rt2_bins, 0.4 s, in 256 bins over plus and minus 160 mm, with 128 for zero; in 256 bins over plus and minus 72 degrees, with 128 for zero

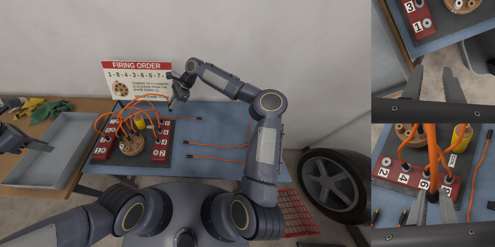R 513 104 240, -19 52 -83, 93 37 2, 17. L 218 499 312, 18 -9 -98, -43 -90 0, 28. Base. Head 3 53. Camera 46 5 701, 60 3 -80, 5 -100 0

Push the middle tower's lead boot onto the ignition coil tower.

0 151 178 148 137 131 122 254 128 128 128 128 128 128 190 128 128 128 128 128
